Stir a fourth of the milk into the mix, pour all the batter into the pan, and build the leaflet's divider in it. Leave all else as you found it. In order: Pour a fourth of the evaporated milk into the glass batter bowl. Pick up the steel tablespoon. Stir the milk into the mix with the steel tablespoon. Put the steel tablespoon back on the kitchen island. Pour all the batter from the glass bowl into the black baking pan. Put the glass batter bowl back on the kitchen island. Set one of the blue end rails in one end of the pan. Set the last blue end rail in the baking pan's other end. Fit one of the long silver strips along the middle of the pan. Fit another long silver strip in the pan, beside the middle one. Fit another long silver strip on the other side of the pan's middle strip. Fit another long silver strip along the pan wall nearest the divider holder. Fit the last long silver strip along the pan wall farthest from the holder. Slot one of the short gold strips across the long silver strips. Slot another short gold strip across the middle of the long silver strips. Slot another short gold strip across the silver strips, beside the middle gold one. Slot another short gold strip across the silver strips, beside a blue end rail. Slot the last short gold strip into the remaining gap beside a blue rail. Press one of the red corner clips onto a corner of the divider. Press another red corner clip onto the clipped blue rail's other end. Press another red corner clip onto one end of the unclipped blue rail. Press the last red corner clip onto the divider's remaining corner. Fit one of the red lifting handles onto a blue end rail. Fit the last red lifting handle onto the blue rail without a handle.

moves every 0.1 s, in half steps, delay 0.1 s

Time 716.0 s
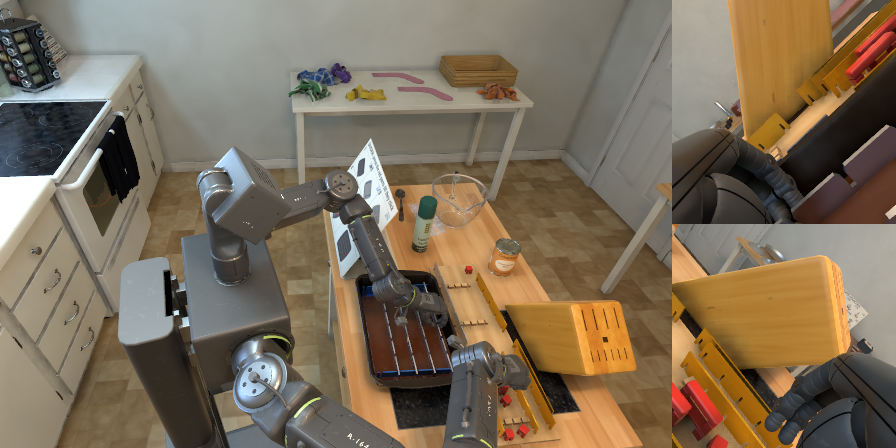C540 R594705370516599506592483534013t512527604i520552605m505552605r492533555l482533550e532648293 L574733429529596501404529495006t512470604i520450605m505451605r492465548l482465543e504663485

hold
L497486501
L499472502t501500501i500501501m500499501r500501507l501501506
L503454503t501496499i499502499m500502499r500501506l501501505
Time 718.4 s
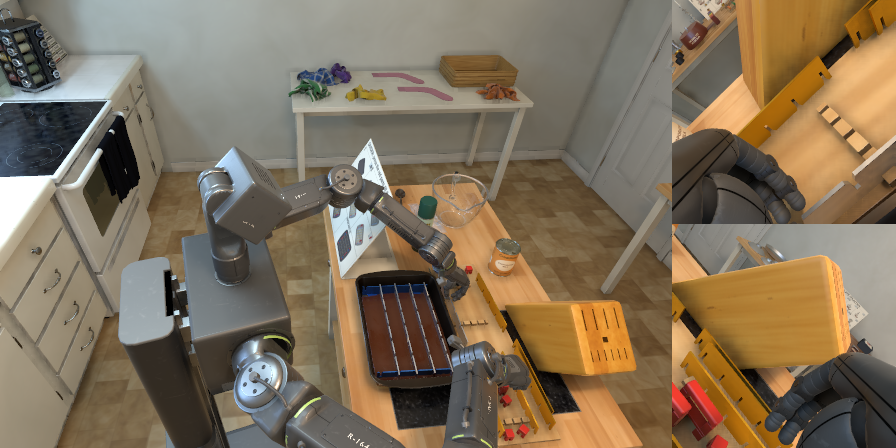C540 R594705370516599506592483534013t512527604i520552605m505552605r492533555l482533550e532648293 L589730450490599499401490491007t512470605i520451605m505451605r492466556l482467550e507656480

hold
hold
hold
Lt500497500i500503500m500503500
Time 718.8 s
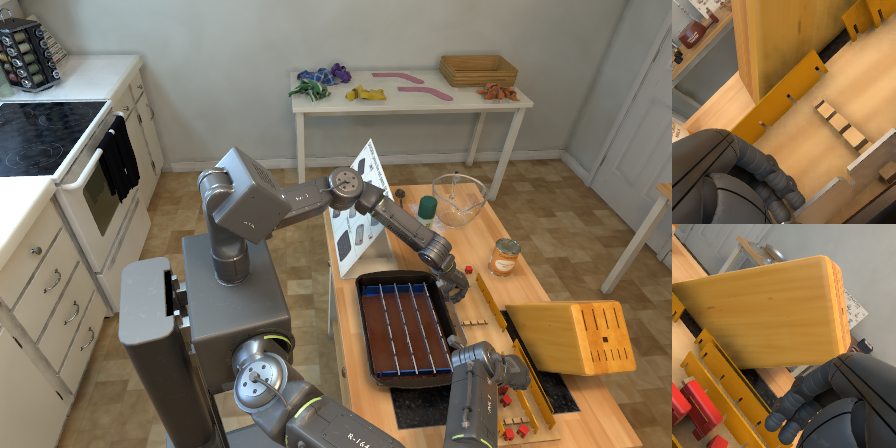C540 R594705370516599506592483534013t512527604i520552605m505552605r492533555l482533550e532648293 L589732450490599499401490491007t512470605i520451605m505451605r492466556l482467550e507657480

Lt500495500i500505500m500505500
Lt500495500i500505500m500505500
Lt500495500i500506500m500505500
Lt502485494i498507497m499507496r500500499l500500499
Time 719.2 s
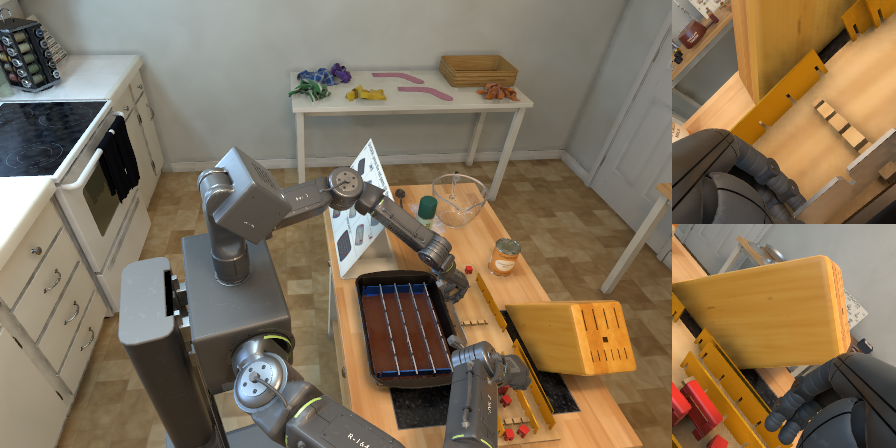C540 R594705370516599506592483534013t512527604i520552605m505552605r492533555l482533550e532648293 L589732450490599499401490491001t512468605i520454606m505454606r492466556l482467550e507657480

Lt504470483i496514493m499513491r500500497l500500498
Lt507460471i494519488m498518486l501500498
Lt507462473l501500498
Li494520488m499520487r500500498l501499498
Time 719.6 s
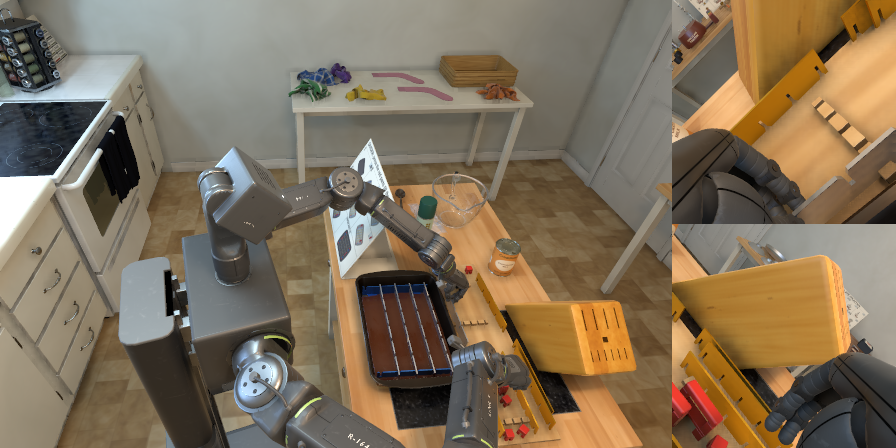C540 R594705370516599506592483534013t512527604i520552605m505552605r492533555l482533550e532648293 L589732450490599499401490491000t512465604i521456605m504455605r492466553l482467549e507657480

Lt507463475r500500498
Li494521489r499500498l500500498
Lr499500498l500500498
hold
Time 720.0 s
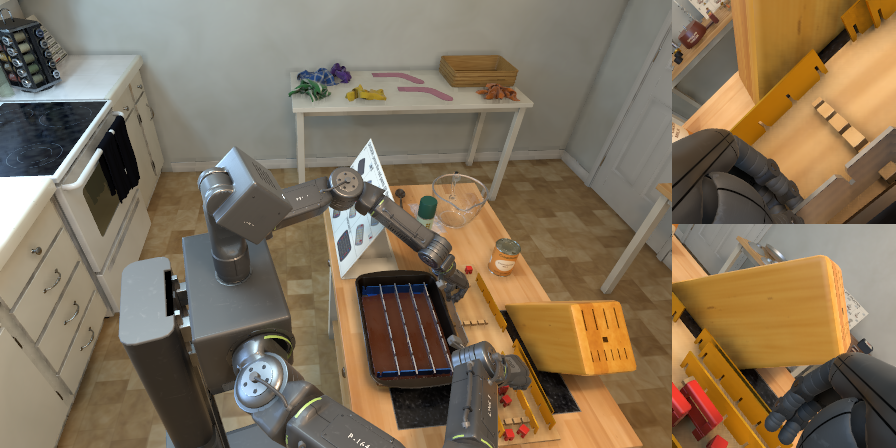C540 R594705370516599506592483534013t512527604i520552605m505552605r492533555l482533550e532648293 L589732450490599499401490491000t512464604i520455605m505455605r492466551l483466547e507657480

L496486500i494521488r500500498l500500498e502492496
L496462500e498478499
L492432499e494460504
L486404498r500499499l500499499e487444509
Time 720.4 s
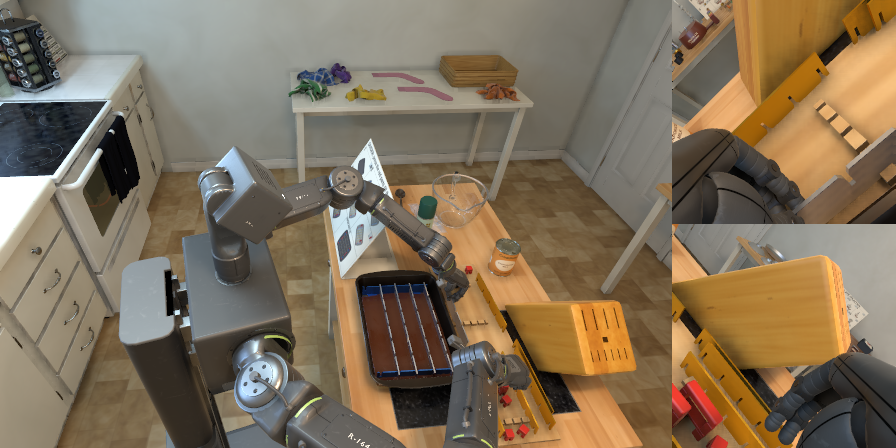C540 R594705370516599506592483534013t512527604i520552605m505552605r492533555l482533550e532648293 L589730450490599499401490491000t512464604i520455605m505455605r492466549l482467544e507656480

L462406487e478442521
L426436473e466442531
L395470459501502498500e462452536
R497498501 L380490455r500499499l500499499e460456535
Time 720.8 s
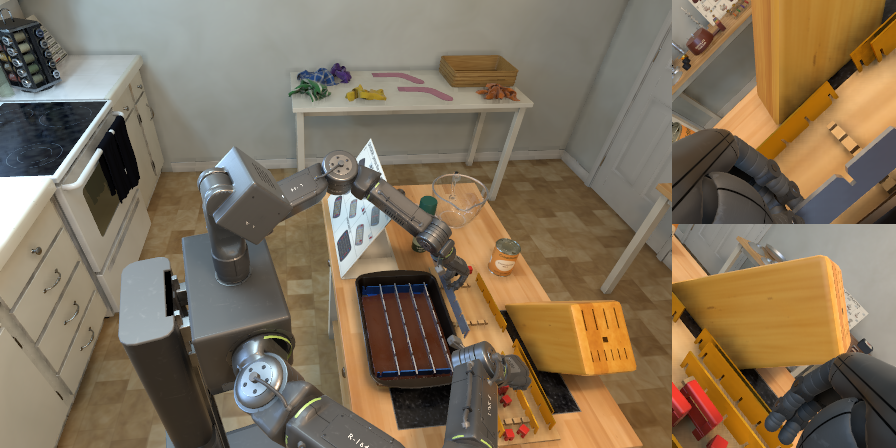C540 R594705370516599506592483534013t512527604i520552605m505552605r492533555l482533550e532648293 L584716448490600499401490491000t513464604i520456605m505456605r492466548l482466544e503645483

L375498452
L374498450498502499500
L374498450
L374498450499502497500e478482514
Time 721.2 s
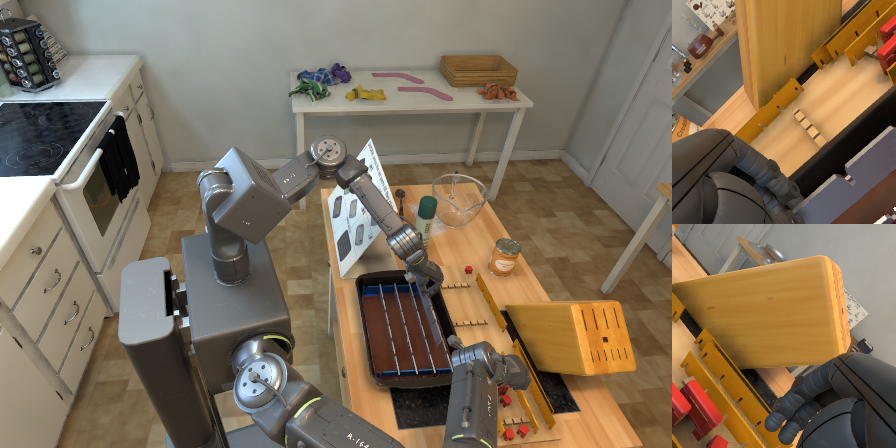C540 R594705370516599506592483534013t512527604i520552605m505552605r492533555l482533550e532648293 L563715440492600500401492492000t512464604i520456605m505456605r492465547l482465543e496639489

L374500450e486484507
L373498451e491484500
L386512455500500500500
L410532466
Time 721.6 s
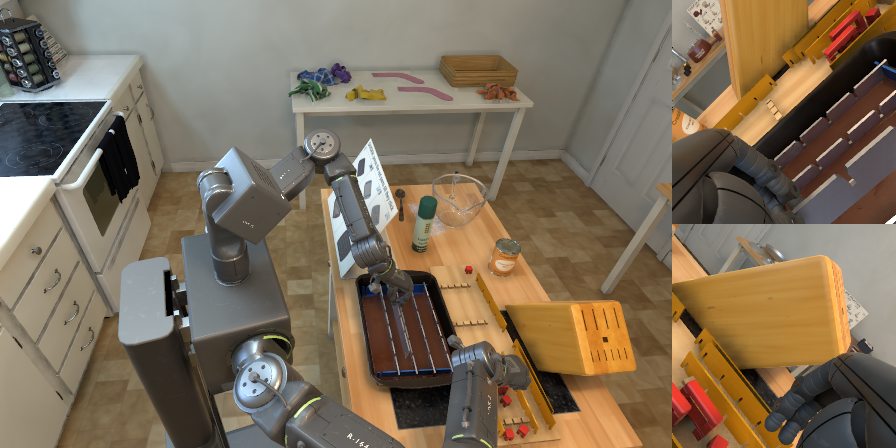C540 R594705370515599506592483534013t512527604i520552605m505552605r492533555l482533550e532648293 L542715431494600500400494493000t512464604i520456605m505456605r492465547l482465543e493636492

L440542477500502500500
L468530488
hold
hold
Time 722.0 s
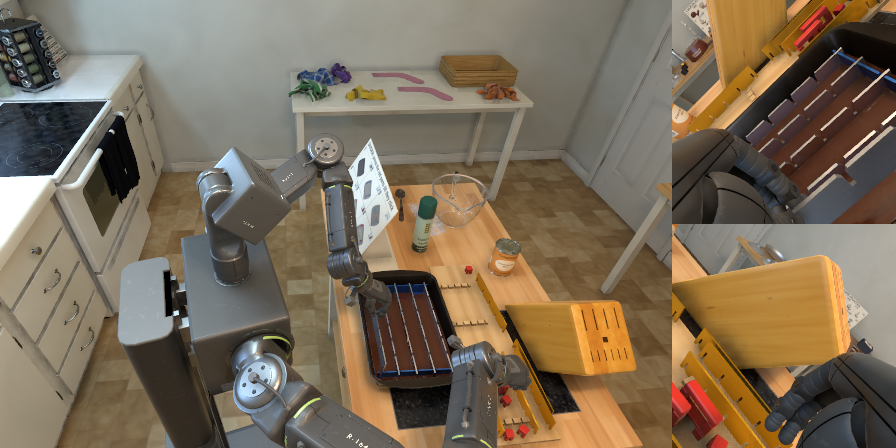C540 R594705370516599506592483534013t512527604i520552605m505552605r492533555l482533550e532648293 L530720426494600500400494493000t512464604i520456605m505456605r492465547l482465543e495639490

hold
hold
L498508504499500493500
L499516506499500488500
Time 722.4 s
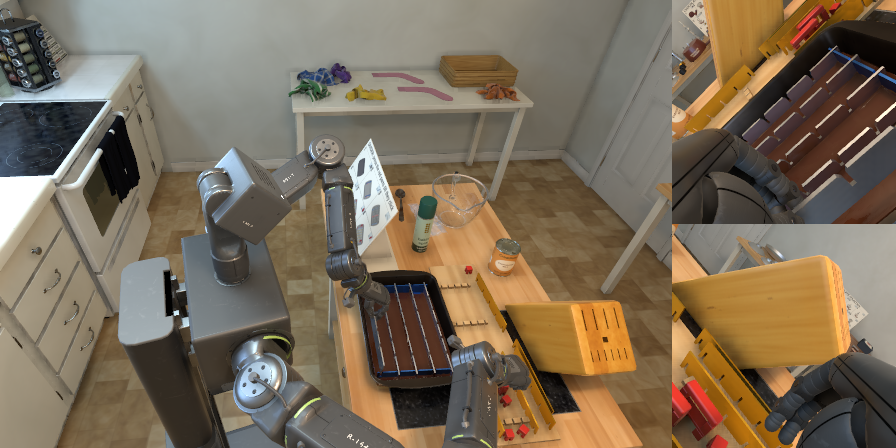C540 R594705370516599506592483534013t512527604i520552605m505552605r492533555l482533550e532648293 L530721426494600500400494493000t512464604i520456605m505456605r492465547l482465543e496640490

L498526505499500488500
L497530503
L497536501
L498536499500500500500e513522495
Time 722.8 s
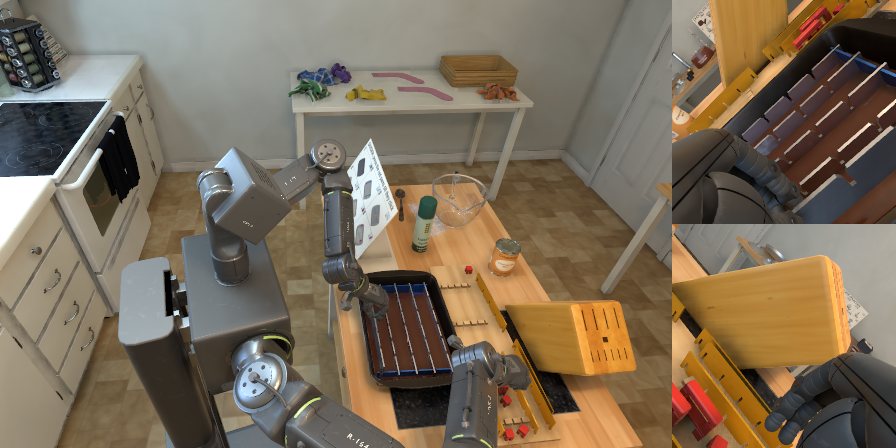C540 R594705370516599506592483534013t512527604i520552605m505552605r492533555l482533550e532648293 L530725426500600499400500493000t512464604i520456605m505456605r492465547l482465543e496644491

L498532499
L500526500499500502500
L502524501500500504500
L504520502
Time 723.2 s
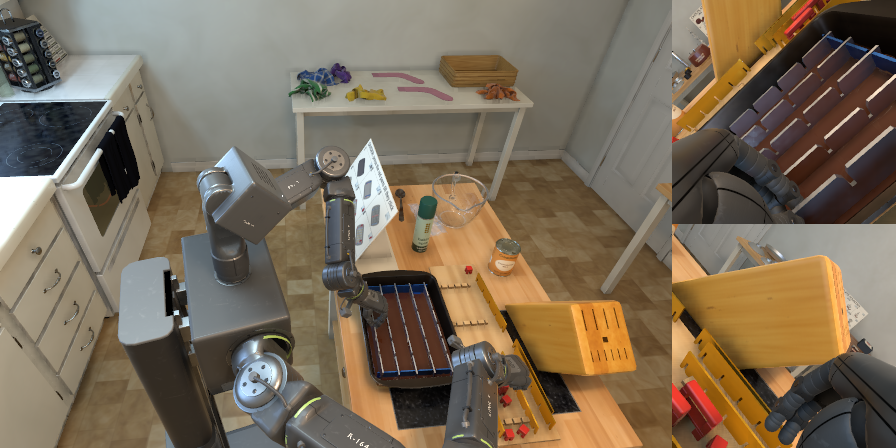C540 R594705370516599506592483534013t512527604i520552605m505552605r492533555l482533550e532648293 L530731426499600499400499493000t512464604i520456605m505456605r492465547l482465543e498648490

L502514501
hold
hold
hold
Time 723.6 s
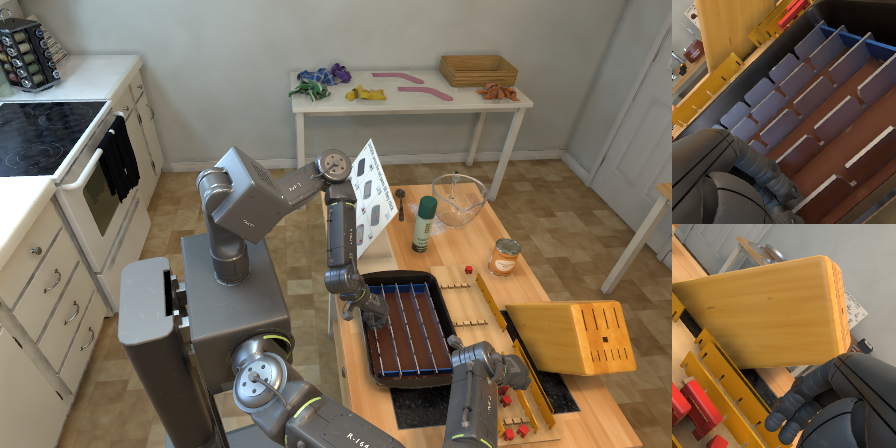C540 R594705370516599506592483534013t512527604i520552605m505552605r492533555l482533550e532648293 L531733426498600499400498493000t512464604i520456605m505456605r492465547l482465543e499650490

hold
hold
hold
Lt505468480i495518490m498517489r500499500
